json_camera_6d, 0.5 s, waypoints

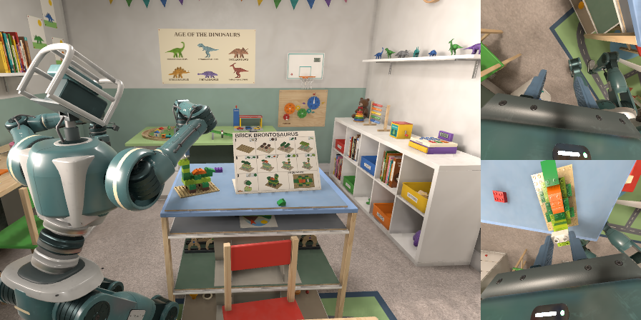R -252 -38 1337, 1 95 30, 45 26 -85, 30. L -606 3 1279, 2 95 32, 70 21 -68, 54. Base. Camera 584, 0 -95 -31
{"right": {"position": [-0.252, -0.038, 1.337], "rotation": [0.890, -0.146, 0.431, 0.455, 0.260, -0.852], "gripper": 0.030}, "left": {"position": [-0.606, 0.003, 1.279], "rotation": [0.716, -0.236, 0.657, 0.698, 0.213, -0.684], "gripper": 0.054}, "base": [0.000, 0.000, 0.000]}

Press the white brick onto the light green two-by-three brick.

{"right": {"position": [-0.252, -0.036, 1.337], "rotation": [0.891, -0.146, 0.429, 0.453, 0.260, -0.853], "gripper": 0.000}, "left": {"position": [-0.616, 0.019, 1.281], "rotation": [0.706, -0.210, 0.677, 0.708, 0.215, -0.672], "gripper": 0.054}, "base": [0.000, 0.000, 0.000]}
